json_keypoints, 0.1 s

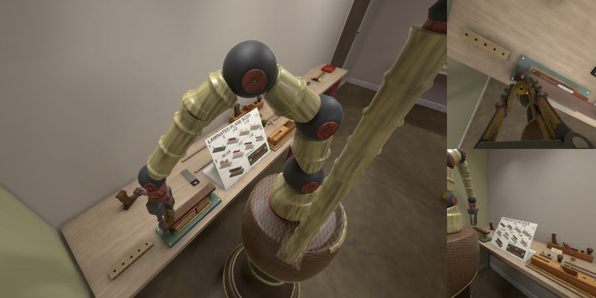R 427 288 147, 1 1 -100, 30 -95 -1, 30. Base. Camera 50 516 914, 36 -63 -69, -86 -51 2
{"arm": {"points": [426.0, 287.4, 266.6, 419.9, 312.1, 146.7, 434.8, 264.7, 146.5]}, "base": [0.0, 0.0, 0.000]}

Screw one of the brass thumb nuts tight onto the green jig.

{"arm": {"points": [431.2, 288.5, 265.9, 426.6, 308.6, 146.0, 438.6, 270.3, 145.8]}}
